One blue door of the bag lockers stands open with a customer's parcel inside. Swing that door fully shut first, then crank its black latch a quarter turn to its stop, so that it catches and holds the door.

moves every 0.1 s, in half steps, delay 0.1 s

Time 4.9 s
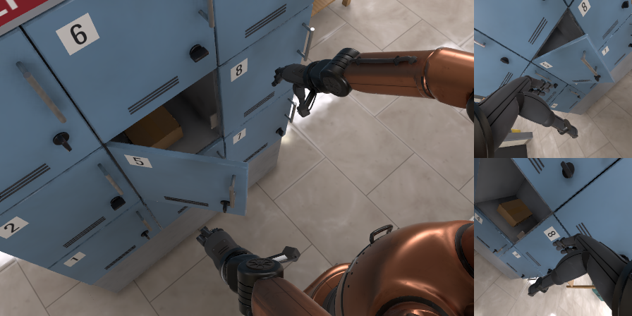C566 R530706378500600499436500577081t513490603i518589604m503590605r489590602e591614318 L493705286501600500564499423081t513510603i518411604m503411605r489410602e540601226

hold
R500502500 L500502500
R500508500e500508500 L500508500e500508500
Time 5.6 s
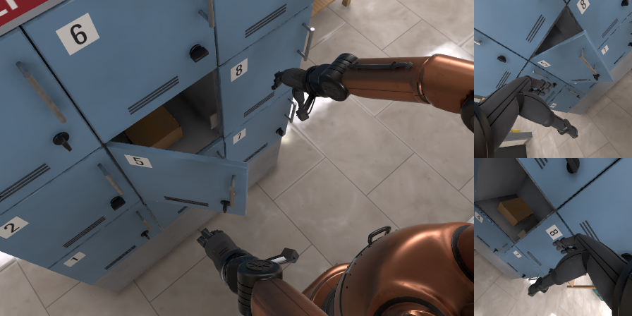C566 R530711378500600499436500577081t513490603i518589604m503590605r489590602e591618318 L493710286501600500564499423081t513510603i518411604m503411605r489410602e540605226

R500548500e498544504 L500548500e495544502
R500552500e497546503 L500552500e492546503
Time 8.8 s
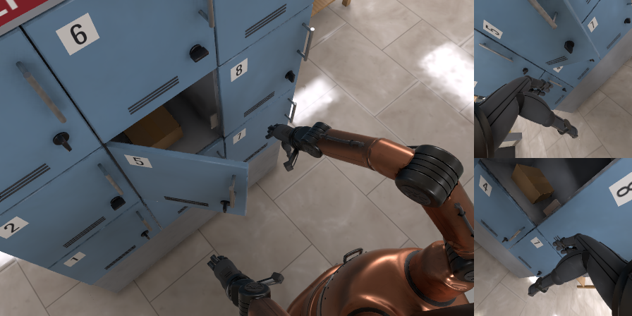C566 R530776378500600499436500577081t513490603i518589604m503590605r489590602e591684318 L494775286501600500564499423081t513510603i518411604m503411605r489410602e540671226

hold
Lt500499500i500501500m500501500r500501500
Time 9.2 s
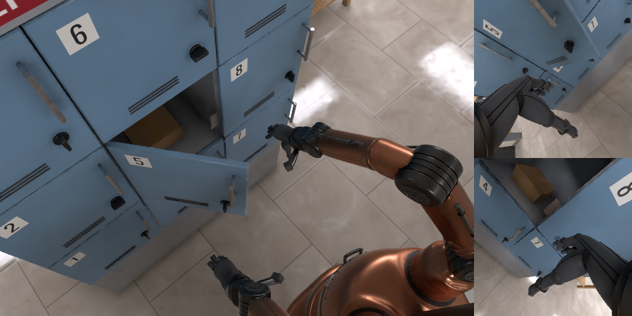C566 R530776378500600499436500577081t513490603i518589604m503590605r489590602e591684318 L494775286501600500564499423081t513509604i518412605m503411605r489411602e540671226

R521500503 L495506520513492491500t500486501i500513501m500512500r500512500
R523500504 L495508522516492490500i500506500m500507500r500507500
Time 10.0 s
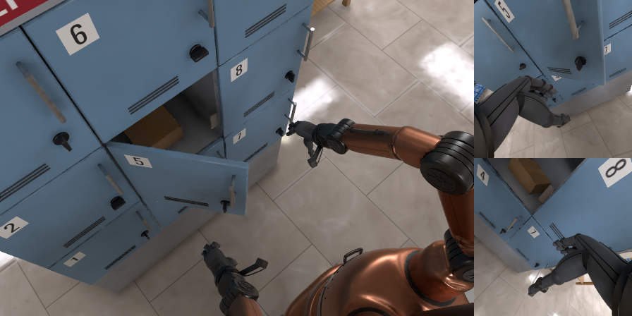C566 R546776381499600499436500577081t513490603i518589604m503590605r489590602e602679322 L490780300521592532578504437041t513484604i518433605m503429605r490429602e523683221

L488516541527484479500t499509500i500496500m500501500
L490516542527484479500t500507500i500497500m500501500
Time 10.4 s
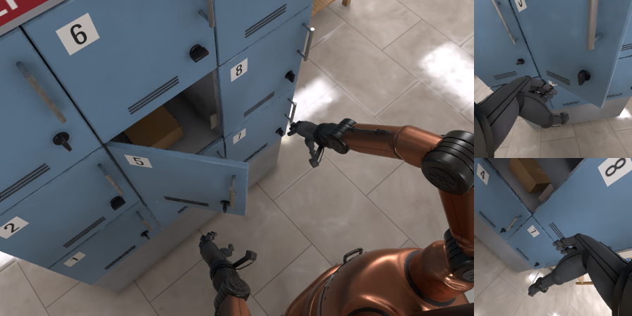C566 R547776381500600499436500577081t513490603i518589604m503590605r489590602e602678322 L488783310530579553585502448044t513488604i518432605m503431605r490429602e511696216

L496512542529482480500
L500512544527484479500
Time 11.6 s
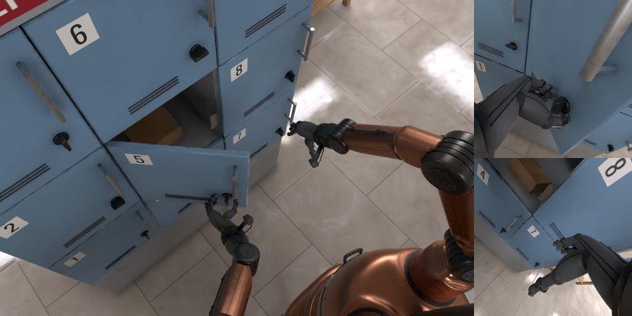C566 R546776381500600499436500577081t513490603i518589604m503590605r489590602e602679322 L490786343522545587597492479047t513490604i517431605m503431605r490429602e493729229

L504500588500464500500
L501498590500462500500e510530619
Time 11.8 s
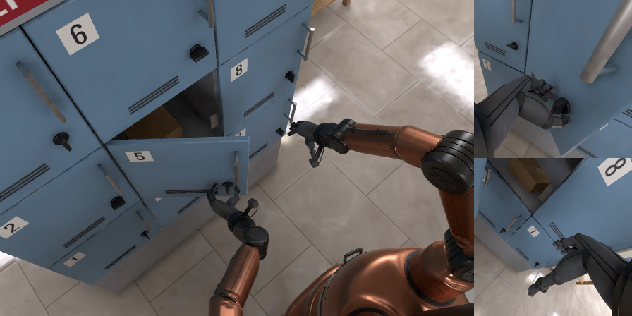C566 R547776381500600499436500577081t513490603i518589604m503590605r489590602e602678322 L491786352511544589599492492047t513490604i517431605m503431605r490429602e492730240

L495498590499462502500e520534616
L488498589500464500500
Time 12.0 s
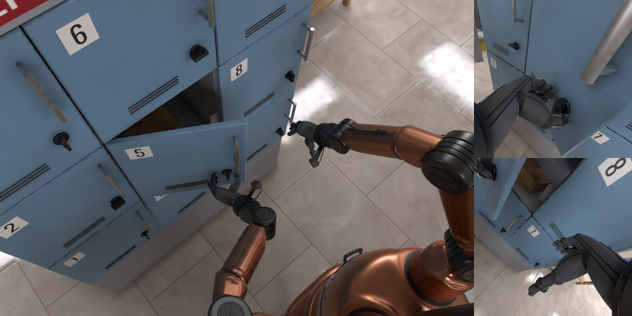C566 R547776381500600499436500577081t513490603i518589604m503590605r489590602e602678322 L490786362498545589599492506047t513490604i518431605m503431605r490429602e493733253

L480498588500464500500
L475498583500464500500
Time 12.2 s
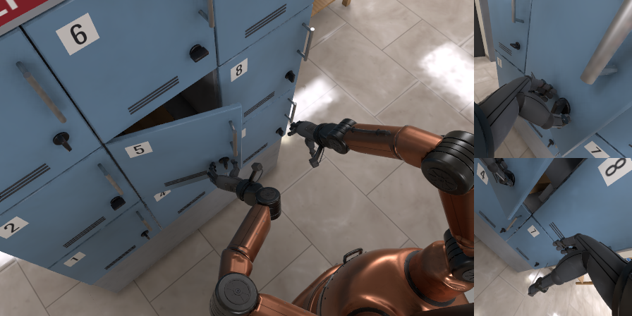C566 R547776381500600499436500577081t513490603i518589604m503590605r489590602e603679322 L488786372486545588598492520047t513490604i518430605m503431605r490429602e496736266

L476500573500466500500
L475500561500472500500
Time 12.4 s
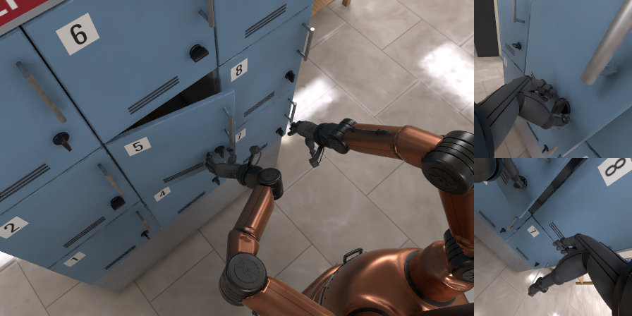C566 R547776381500600499436500577081t513490603i518589604m503590605r489590602e603679322 L485787381474545586594492533047t513490604i518430605m503431605r490429602e501739277

L476498548502478501500
L479498537502482501500
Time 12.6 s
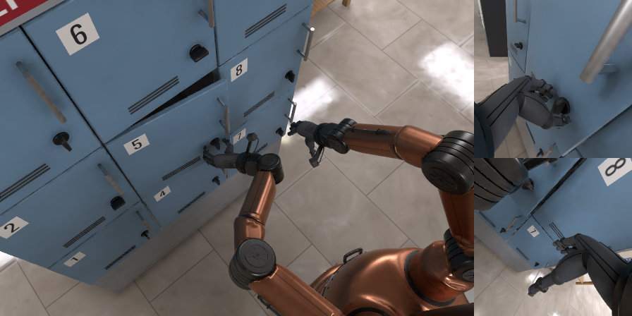C566 R547776381500600499436500577081t513490603i518589604m503590605r489590602e603679322 L481787387466545583591492542047t513490604i518430605m503431605r490429602e507742286

L483498528500486500500
L486498520500490500500
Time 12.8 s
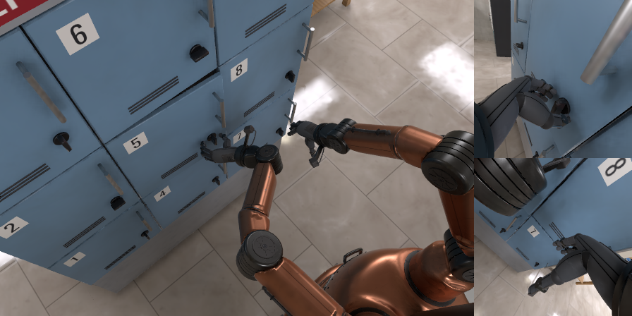C566 R547776381500600499436500577081t513490603i518589604m503590605r489590602e603679322 L479787391461545580588492547047t513490604i518430605m503431605r490429602e511744292

L492498512500494500500
hold
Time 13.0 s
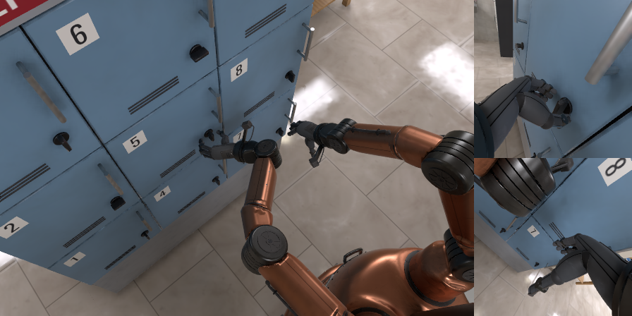C566 R547776381500600499436500577081t513490603i518589604m503590605r489590602e603679322 L478787392458545579586492550047t513490604i518430605m503431605r490429602e514745295

hold
hold
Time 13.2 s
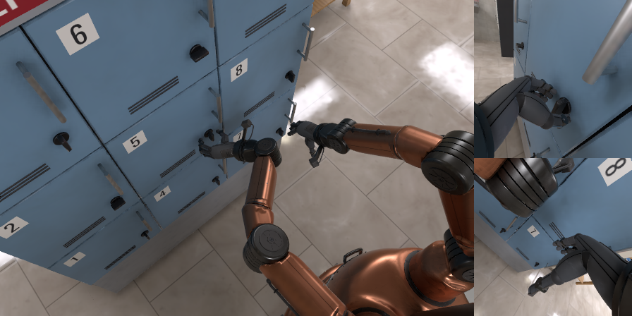C566 R547776381500600499436500577081t513490603i518589604m503590605r489590602e603679322 L478787393458545579586492551047t513490604i518430605m503431605r490429602e515746296

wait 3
L501498498
hold
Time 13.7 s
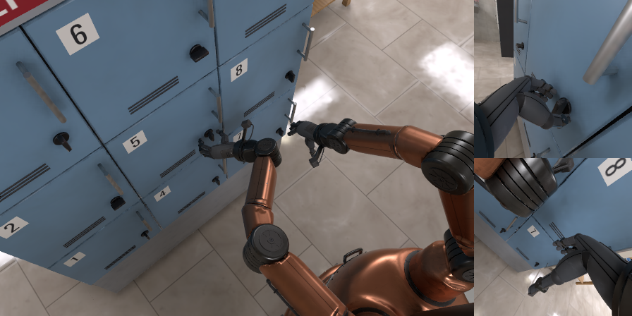C566 R547776381500600499436500577081t513490603i518589604m503590605r489590602e603679322 L478786393458545579586492551047t513490604i518430605m503431605r490429602e515746296

hold
hold
L508500501t500494500i500505500m500505500r500505500
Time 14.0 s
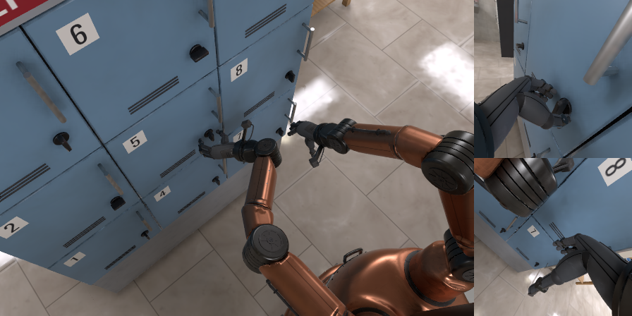C566 R547776381500600499436500577081t513490603i518589604m503590605r489590602e603679322 L478786392458545579586492551047t513490604i518430605m503431605r490429602e515746296

L514502502
L513502501i500505500r500505500
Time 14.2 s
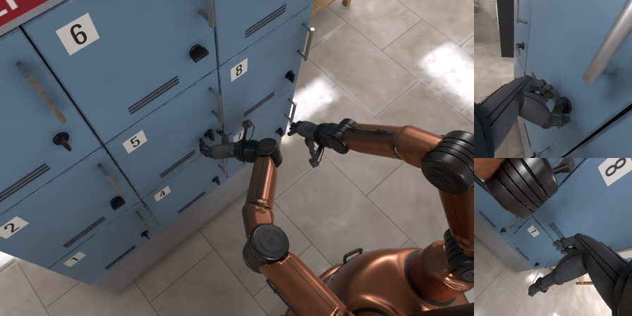C566 R547776381500600499436500577081t513490603i518589604m503590605r489590602e603679322 L479787393458545579586492551043t513488604i518433605m504433605r490432602e515746296

Lt500496500i500505500m500505500r500505500
L500500500t500496500i500504500m500505500r500505500
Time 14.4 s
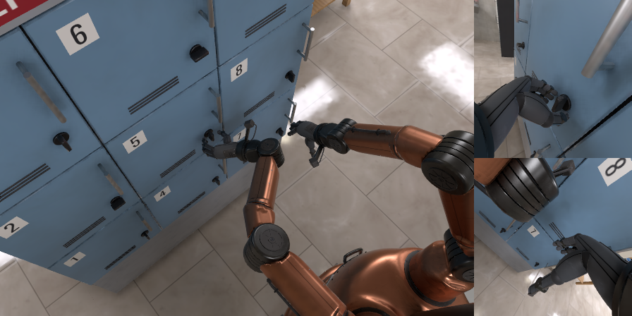C566 R547776381500600499436500577081t513490603i518589604m503590605r489590602e603679322 L480787393458545579586492551037t513485604i518435605m504435605r490435602e516746296

Li500504500r500505500
Lt500497500i500504500m500505500r500505500
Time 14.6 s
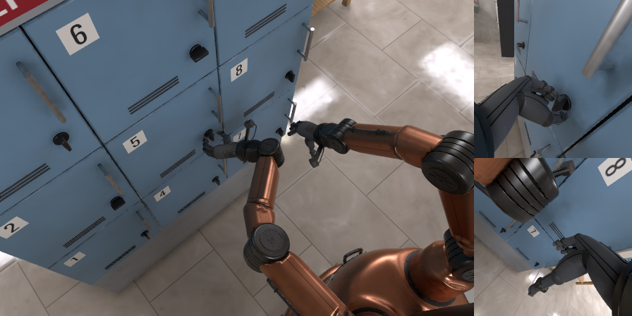C566 R547776381500600499436500577081t513490603i518589604m503590605r489590602e603679322 L480787393458545579586492551032t513483604i518438605m504439605r490438602e516746296

Lt499497500i500504500m500504500r500505500
Lt499497500i500504500m500504500r500505500
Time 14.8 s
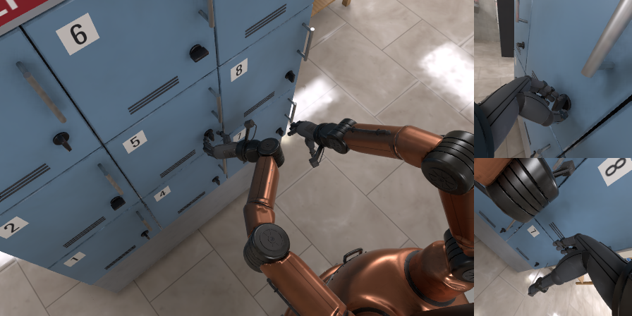C566 R547776381500600499436500577081t513490603i518589604m503590605r489590602e603679322 L480787393458545579586492551028t513482604i518441605m504441605r490441602e516746296

Lt500497500i500504500m500505500r500505500
Lt500496500i500504500r500505500
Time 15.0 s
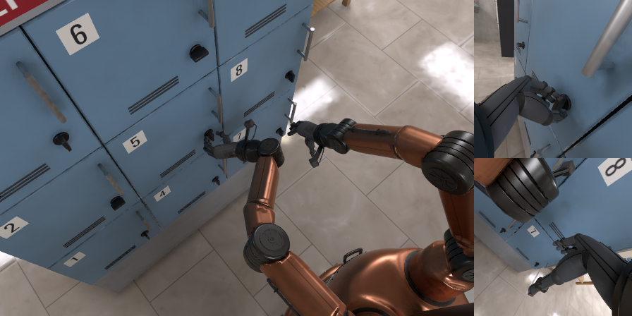C566 R547776381500600499436500577081t513490603i518589604m503590605r489590602e603679322 L480787393458545579586492551024t512480604i518443605m504443605r490444602e516746296

Li500504500m500505500r500505500
Lt500496500i500504500m500505500r500505500
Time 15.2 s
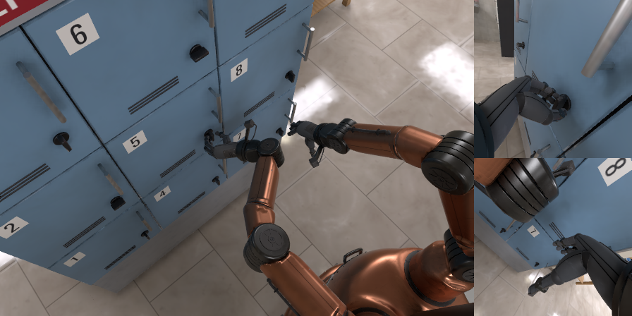C566 R547776381500600499436500577081t513490603i518589604m503590605r489590602e603679322 L480787393458545579586492551019t513478604i518445605m504446605r490447602e516746296

L500498500503500499500t500496500i500504500m500505500r500505500
L500500500509500489500t500496500i500504500m500503500r500505500
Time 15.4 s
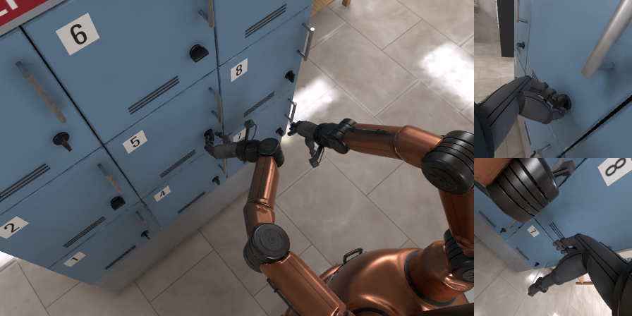C566 R547776381500600499436500577081t513490603i518589604m503590605r489590602e603679322 L480787393458545579586492551015t513476604i518448605m504449605r490450602e516746296

L498500499519500478500t500496500i500505500m500499500r500506500e481510483
L500500500523500473500t500496500i500505500r500500499
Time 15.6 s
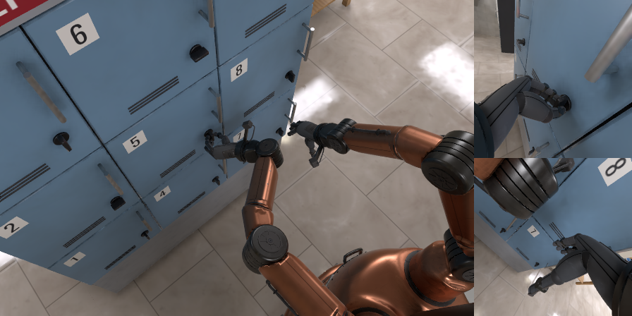C566 R547776381500600499436500577081t513490603i518589604m503590605r489590602e603679322 L479787393460543581585485550011t513474604i518450605m504450606r489452603e515746295

L500502500524500471500t500496500i500505500r500500499
L499500502525500470500t500497499i500502499m500502499r500502499
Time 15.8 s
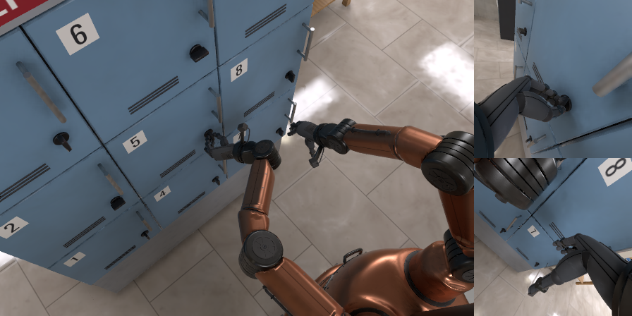C566 R547776381500600499436500577081t513490603i518589604m503590605r489590602e603679322 L479787392464540584582471549010t513472604i518451606m504449605r489452603e512747293

L501500503524502471500t501489496i500506497m500505498
L501502503526502472500t502482493i499511495m500507498r501504499
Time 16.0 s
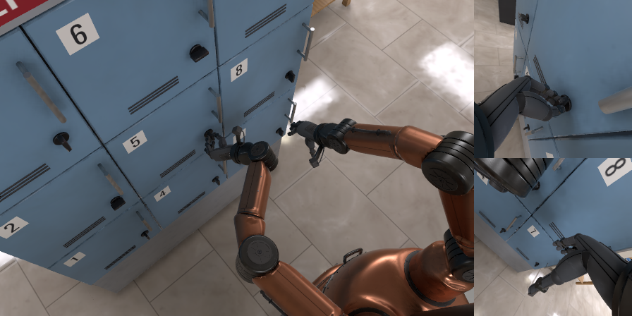C566 R547776381500600499436500577081t513490603i518589604m503590605r489590602e603679322 L479787392468536588578458546009t513472604i518452606m504449605r489451602e510748290

L501500503526500472500t502480491i499514494m500507497r501505498
L501500503524500471500t502481492
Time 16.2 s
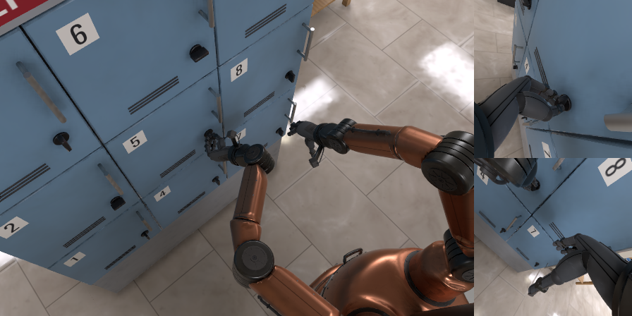C566 R547776381500600499436500577081t513490603i518589604m503590605r489590602e603679322 L479787392472531591573446541006t513470604i518452605m503451605r489453602e508749287

L501500503524502471500i499515494r500503499
L501500503526502472500
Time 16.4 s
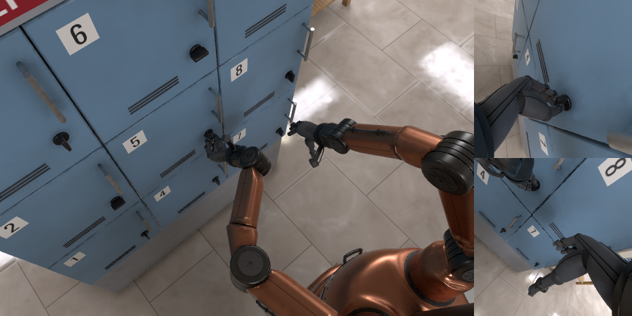C566 R547776381500600499436500577081t513490603i518589604m503590605r489590602e603679322 L479787392475526593567435536005t514469603i518451605m503451605r489454602e506750285

L501500503526502472500e487528476
L503500503524502471500
